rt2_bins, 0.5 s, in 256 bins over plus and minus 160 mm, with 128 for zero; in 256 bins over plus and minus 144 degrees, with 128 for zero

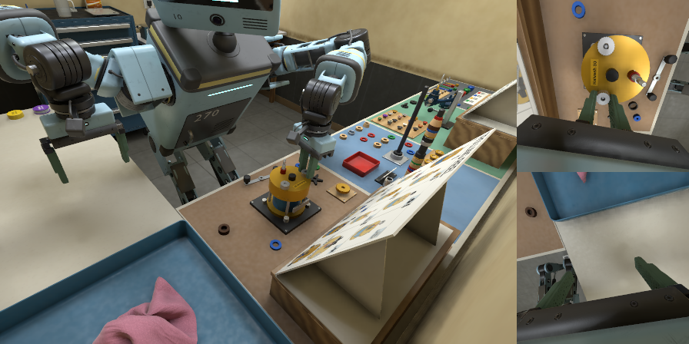R 295 -439 211, 0 0 -100, 0 -100 0, 110. L 513 5 129, 0 0 -100, -98 18 0, 23. Base. Camera 862 -513 577, -57 55 -61, 66 75 6

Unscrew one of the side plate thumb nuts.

0 128 128 128 128 128 128 0 128 128 128 128 128 107 168 128 128 128
